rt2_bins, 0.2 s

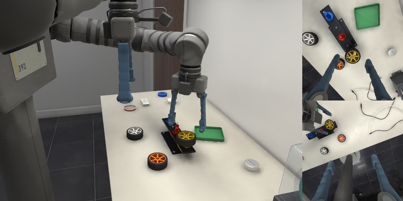R 399 -115 298, 0 0 -100, 7 -100 0, 124. L 566 20 126, 0 0 -100, 91 -41 0, 88. Camera 486 -660 491, -5 92 -39, 100 5 0

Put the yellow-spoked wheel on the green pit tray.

0 128 128 128 128 128 128 0 128 129 115 128 128 128 74
